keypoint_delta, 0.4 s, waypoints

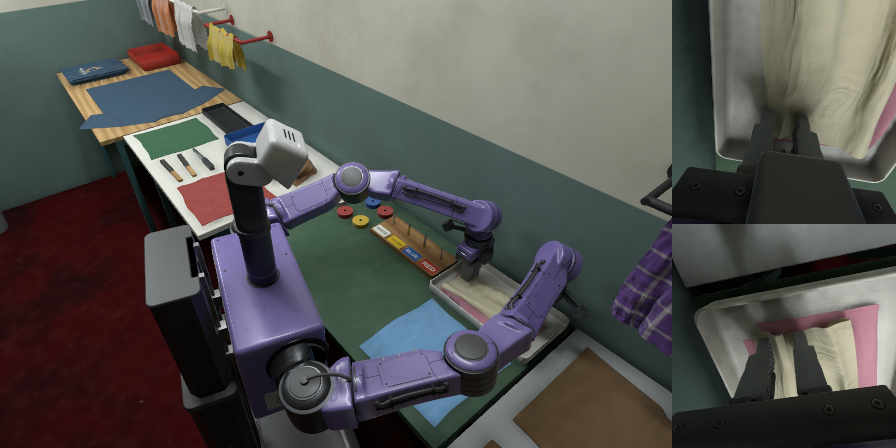R 469 866 664, 3 100 2, -81 4 -59, 23. L 349 865 828, 3 100 2, -80 3 -59, 23. Base. Camera 887, -2 63 78, 100 3 0

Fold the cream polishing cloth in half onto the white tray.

R506500504506500504494501496 L506500504494501496506501505 B500500500
